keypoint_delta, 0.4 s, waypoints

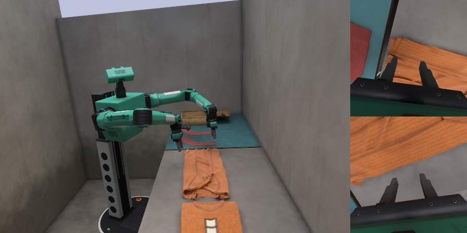R -18 700 1610, 13 99 -2, -24 1 -97, 49. L 238 698 1789, 6 100 0, 6 -1 -100, 49. Base. Camera 840, -2 28 96, 100 8 0

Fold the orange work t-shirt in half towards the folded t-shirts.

R519511590502499501503500501 L502510512499501500507500501 B500500500
